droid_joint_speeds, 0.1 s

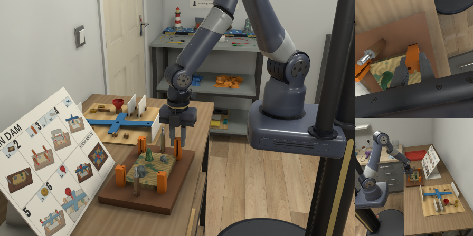R joints -37 42 99 0 39 -51, 389 247 927, 0 0 -100, -100 3 0, 21. Torso joints 585. Base. Camera 161 1254 1492, 20 -89 -42, -97 -22 1

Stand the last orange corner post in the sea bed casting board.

[0.02, 0.04, 0.03, 0.00, -0.07, -0.02, 1.00, 0.000, 0.000, 0.000, 0.00]
